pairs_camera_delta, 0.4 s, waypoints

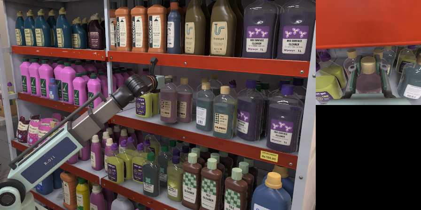R 55 -121 1314, 61 -20 76, 79 15 -60, 32. Base. Camera 1530, 0 -97 -25

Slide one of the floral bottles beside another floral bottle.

position x=-30 y=-13 z=+54 rotation rx=+0.0 ry=+1.8 rz=+0.5 grip=-31 | base forward=+0 left=+0 turn_left=+0.0
